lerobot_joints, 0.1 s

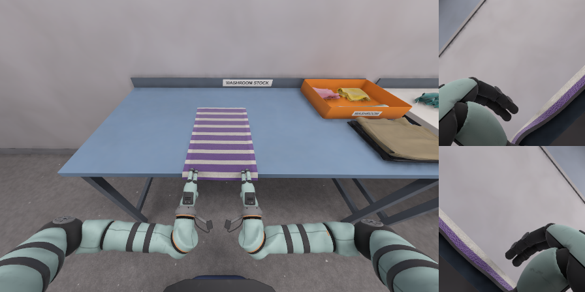R joints 47 39 -84 113 -24 -113 140, 486 -93 802, 88 -1 -47, 47 -1 88, 45, tips 12 10 104, 18 68 105, 4 68 105. L joints 48 40 -85 113 -24 -112 140, 486 91 805, 88 -2 -47, -47 1 -88, 44, tips 13 -11 104, 17 -67 105, 3 -67 106. Torso joints 179. Base. Head 0 34. Camera 190 0 1296, 69 0 -72, 0 -100 0
{"right_j1.pos": 47.0, "right_j2.pos": 38.6, "right_j3.pos": -83.9, "right_j4.pos": 112.5, "right_j5.pos": -23.8, "right_j6.pos": -113.2, "right_j7.pos": 139.7, "right_grip.pos": 56, "right_thumb_x.pos": 12.5, "right_thumb_y.pos": 10.4, "right_thumb_z.pos": 104.1, "right_index_x.pos": 17.7, "right_index_y.pos": 67.5, "right_index_z.pos": 105.4, "right_middle_x.pos": 3.8, "right_middle_y.pos": 68.0, "right_middle_z.pos": 105.4, "left_j1.pos": 48.4, "left_j2.pos": 39.9, "left_j3.pos": -85.4, "left_j4.pos": 113.4, "left_j5.pos": -24.2, "left_j6.pos": -111.7, "left_j7.pos": 139.9, "left_grip.pos": 55, "left_thumb_x.pos": 12.9, "left_thumb_y.pos": -10.6, "left_thumb_z.pos": 104.2, "left_index_x.pos": 17.4, "left_index_y.pos": -67.1, "left_index_z.pos": 105.2, "left_middle_x.pos": 3.3, "left_middle_y.pos": -67.4, "left_middle_z.pos": 105.5, "t1.pos": 178.6, "forward.pos": 0.0, "left.pos": 0.0, "turn_left.pos": 0.0, "pan.pos": 0.0, "tilt.pos": 34.3}

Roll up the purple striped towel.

{"right_j1.pos": 47.5, "right_j2.pos": 38.5, "right_j3.pos": -83.5, "right_j4.pos": 111.6, "right_j5.pos": -23.5, "right_j6.pos": -112.1, "right_j7.pos": 139.8, "right_grip.pos": 56, "right_thumb_x.pos": 12.4, "right_thumb_y.pos": 10.5, "right_thumb_z.pos": 104.1, "right_index_x.pos": 17.7, "right_index_y.pos": 67.9, "right_index_z.pos": 105.4, "right_middle_x.pos": 3.8, "right_middle_y.pos": 68.0, "right_middle_z.pos": 105.4, "left_j1.pos": 49.0, "left_j2.pos": 40.0, "left_j3.pos": -84.9, "left_j4.pos": 112.6, "left_j5.pos": -24.0, "left_j6.pos": -110.6, "left_j7.pos": 139.9, "left_grip.pos": 55, "left_thumb_x.pos": 13.0, "left_thumb_y.pos": -10.7, "left_thumb_z.pos": 104.2, "left_index_x.pos": 17.3, "left_index_y.pos": -67.3, "left_index_z.pos": 105.2, "left_middle_x.pos": 3.3, "left_middle_y.pos": -67.2, "left_middle_z.pos": 105.5, "t1.pos": 178.7, "forward.pos": 0.1, "left.pos": 0.0, "turn_left.pos": 0.0, "pan.pos": 0.0, "tilt.pos": 34.2}
